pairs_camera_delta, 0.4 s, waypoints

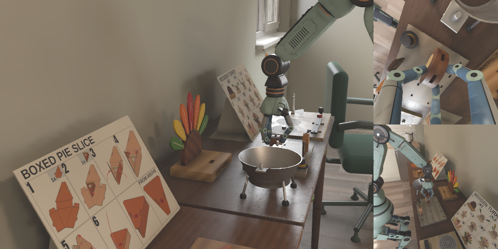R 297 48 1411, 4 96 28, -93 -7 36, 43, tips 0 -28 147, 26 15 147, -26 15 147. Base. Camera 560, -3 -96 -28

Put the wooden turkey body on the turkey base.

position x=+1 y=+16 z=+4 rotation rx=+0.1 ry=-0.1 rz=+0.2 grip=-37 thumb thumb_x=+0 thumb_y=+19 thumb_z=-8 index index_x=-21 index_y=-13 index_z=-9 middle middle_x=+21 middle_y=-13 middle_z=-9 | base forward=+0 left=+0 turn_left=+0.0
